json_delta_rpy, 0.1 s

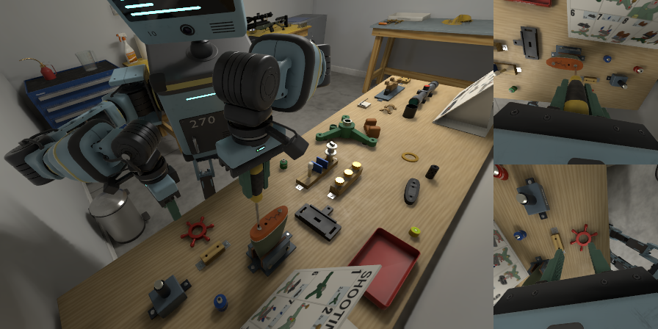R 455 -190 182, -1 0 -100, -90 -43 0, 46. L 571 9 301, -1 -1 -100, 32 -95 1, 29. Base. Camera 867 -66 619, -75 16 -65, 28 95 -9

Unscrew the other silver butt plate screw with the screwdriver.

{"left": {"position": {"x": 0.1, "y": -0.4, "z": -2.3}, "rotation": {"roll": 0.4, "pitch": -0.2, "yaw": -9.9}, "grip": 0.00}}
